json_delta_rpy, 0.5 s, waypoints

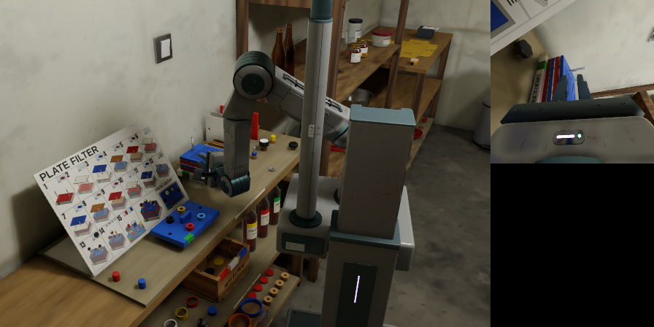R 172 526 122, 70 71 -10, 20 -6 98, 18. Base. Camera -1087 78 833, 85 20 -48, 23 -97 0

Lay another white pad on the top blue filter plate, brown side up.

{"arm": {"position": {"x": 27.4, "y": -23.8, "z": 45.1}, "rotation": {"roll": 9.3, "pitch": 15.4, "yaw": 8.6}}}
